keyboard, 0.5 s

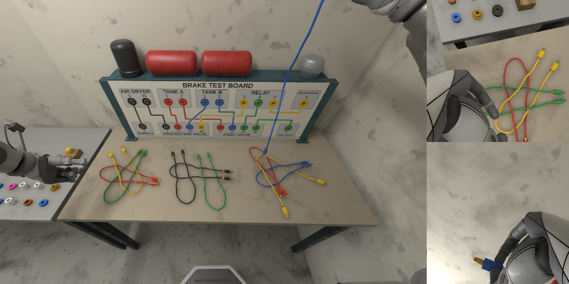R 251 -24 483, -91 -41 11, 9 6 99, 0, tips 18 39 121, 19 63 123, 7 49 67, -11 47 60. L -442 479 326, 70 56 44, 62 -78 1, 12, tips 16 -31 122, 18 -71 123, 7 -47 80, -11 -43 71. Base. Head -1 47. Camera 701, 0 73 68, 100 0 0

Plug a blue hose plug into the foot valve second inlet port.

R> x1
